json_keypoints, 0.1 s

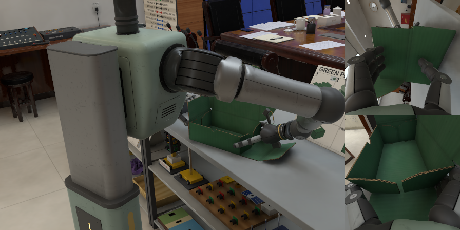R 541 -93 37, 0 92 -39, 100 -1 -4, 126, tips 0 -96 130, 23 95 134, 0 86 139, -23 83 141. L 521 157 100, 1 -100 8, 0 -8 -100, 76, tips 0 46 146, 23 -48 147, 0 -48 147, -23 -49 147. Base. Camera -689 -826 738, 68 62 -38, 65 -75 -7
{"right": {"points": [541.3, -203.6, 84.0, 467.8, -92.1, 40.5, 613.7, -94.0, 34.0], "thumb": [0.0, -96.3, 129.9], "index": [23.0, 95.0, 133.6], "middle": [0.0, 85.7, 139.0], "ring": [-23.0, 83.5, 140.8]}, "left": {"points": [519.2, 276.7, 90.5, 520.8, 153.2, 52.4, 520.4, 161.1, 148.3], "thumb": [0.0, 45.8, 145.6], "index": [23.0, -48.1, 147.3], "middle": [0.0, -48.1, 147.4], "ring": [-23.0, -48.5, 147.3]}, "base": [0.0, 0.0, 0.000]}

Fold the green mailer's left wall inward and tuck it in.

{"right": {"points": [540.6, -200.6, 83.7, 466.9, -89.2, 40.2, 612.8, -90.8, 33.9], "thumb": [0.0, -91.3, 133.9], "index": [23.0, 90.9, 136.6], "middle": [0.0, 81.7, 140.8], "ring": [-23.0, 76.3, 144.2]}, "left": {"points": [519.3, 274.1, 86.9, 520.7, 149.3, 38.1, 520.2, 159.9, 156.9], "thumb": [0.0, 64.8, 142.6], "index": [23.0, -52.7, 146.9], "middle": [0.0, -53.0, 147.0], "ring": [-23.0, -53.5, 146.8]}, "base": [0.0, -0.1, 0.000]}
